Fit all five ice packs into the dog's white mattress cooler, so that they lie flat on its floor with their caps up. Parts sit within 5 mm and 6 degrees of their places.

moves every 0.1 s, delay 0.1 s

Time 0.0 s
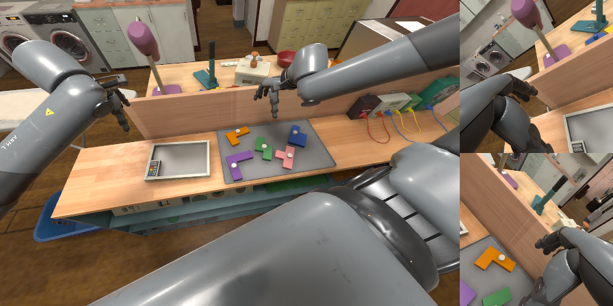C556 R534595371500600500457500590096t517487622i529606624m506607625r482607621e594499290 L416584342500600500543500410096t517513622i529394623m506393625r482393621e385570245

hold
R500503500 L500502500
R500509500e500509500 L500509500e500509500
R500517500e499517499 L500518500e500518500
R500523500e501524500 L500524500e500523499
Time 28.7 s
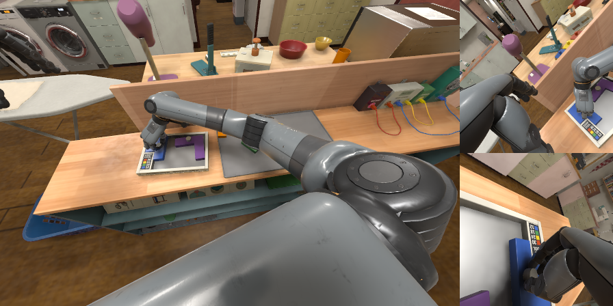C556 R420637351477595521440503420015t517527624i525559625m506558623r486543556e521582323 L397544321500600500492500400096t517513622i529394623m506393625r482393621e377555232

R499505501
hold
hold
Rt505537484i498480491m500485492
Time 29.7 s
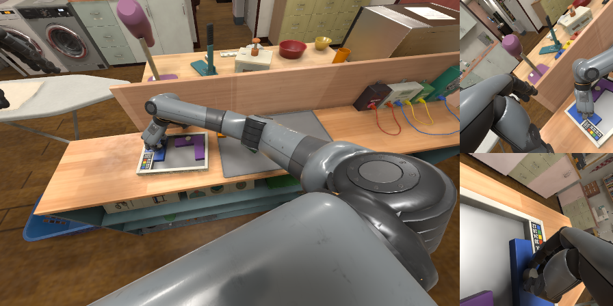C556 R419638352476595521440503420015t518526624i524558625m506557622r486543556e520582323 L397544321500600500492500400096t517513622i529394623m506393625r482393621e377555232

Rt501520494i499490496m500493496
R498503501t500501500i500500501m500500501
Rt500499500i500501500m500501500
Rt500499500i500502500m500502500
Rt500499499i500503499m500504500
Rt500499499i500504500m500505501
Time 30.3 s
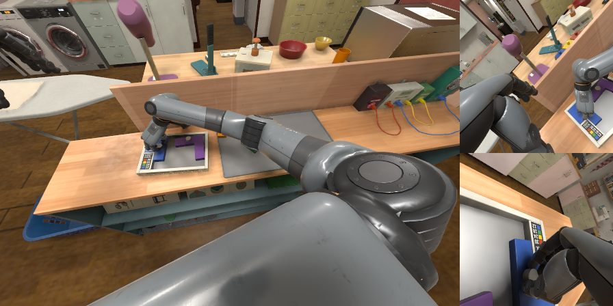C556 R419638351477595521440503420019t518523624i525559625m506558622r486543556e520582323 L397544321500600500492500400096t517513622i529394623m506393625r482393621e377555232

Rt500495499i501513500m500511501r500498504
R499500501t499496500i501516501m500509502r500499505
R499491500t499500500i501516501m500507502r500499505
R501482499499501500500i501511500r500499505
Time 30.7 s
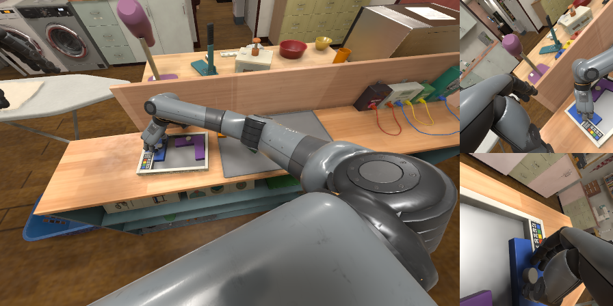C556 R419638351477595521440503420034t517519623i526571624m506568624r487542560e520582323 L397544321500600500492500400096t517513622i529394623m506393625r482393621e377555231

R506477495497506499500t500503500i500501500r500499505
R513479491494512498500i500495500m500501500r500499504
R518487489492514497500e527505506
R521494490491515497500
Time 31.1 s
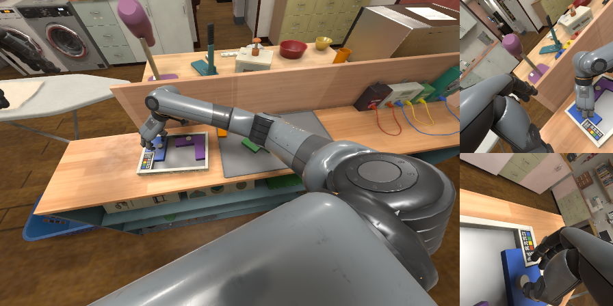C556 R423629349482597518430500428033t517522624i526573625m506570625r487541566e527582325 L397544321500600500492500400096t517513622i529394623m506393625r482393621e377555232

R525498493492515496500r500500501
R528499498492515496500i500499500
R533500509493515496500
R537501521493515495500
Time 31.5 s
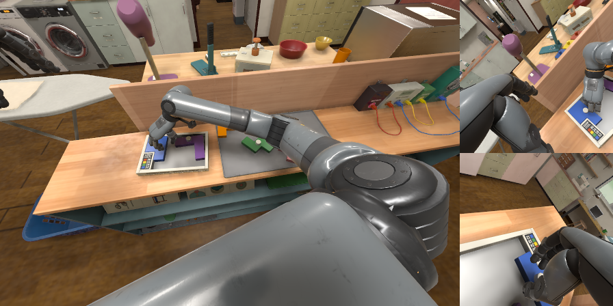C556 R435628347491599510415497447032t517522624i526571624m506571625r487541567e540585326 L397544321500600500492500400096t517513622i529394623m506393625r482393621e377555232

R533503531493515495500
R525506535494515495500
R516509530496512496500
R509511519498508497500
